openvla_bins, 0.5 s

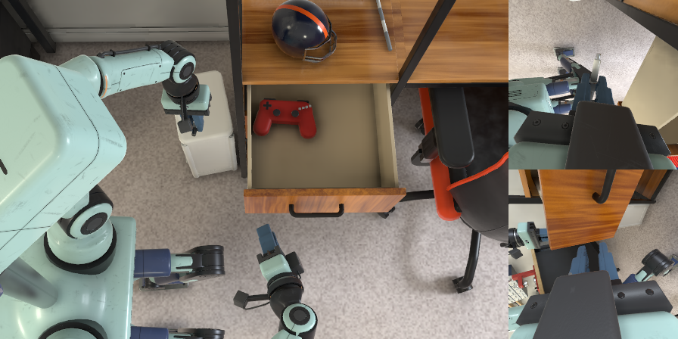R 27 139 1125, -23 -65 72, 38 62 68, 20. L -135 -104 1214, 8 45 89, 99 4 -11, 13. Camera 1795, 0 -30 -96

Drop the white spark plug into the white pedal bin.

128 128 128 128 128 128 55 88 106 209 105 129 115 0
